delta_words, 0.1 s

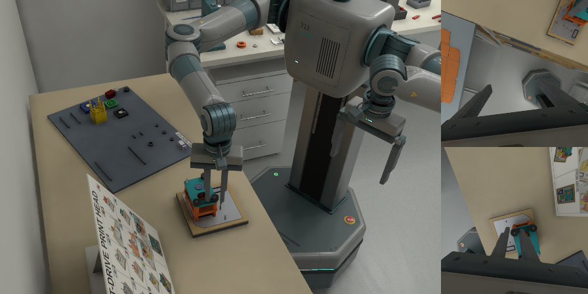R 24 943 880, 0 100 -1, -100 0 5, 28. L 375 792 859, 0 100 0, -74 0 67, 128. Base. Camera 1043, 3 66 75, 100 -4 0

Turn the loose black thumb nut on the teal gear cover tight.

R right 0 ccw 2 L right 0 tipaway 0 B500500500
